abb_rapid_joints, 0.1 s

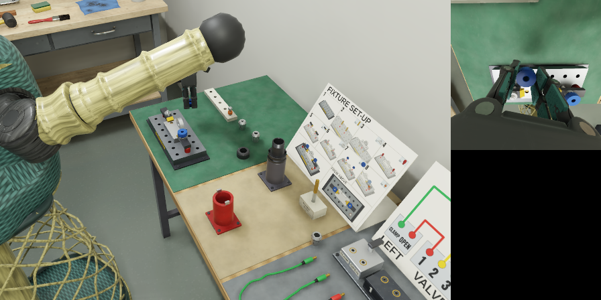R joints 117 34 49 110 105 61 -76, 697 -127 979, 0 -1 -100, -65 -76 1, 33. Torso joints 707. Camera -216 -1115 1894, 57 50 -66, 66 -75 0
MoveAbsJ [117.2,33.9,49.3,109.6,105.1,60.9,-76.1], vmax, fine, tool0;
g_MoveTo 33.0;
Set_torso [707.0];

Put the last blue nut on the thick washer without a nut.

MoveAbsJ [117.0,31.9,50.8,113.0,104.2,60.6,-79.5], vmax, fine, tool0;
g_MoveTo 0.0;
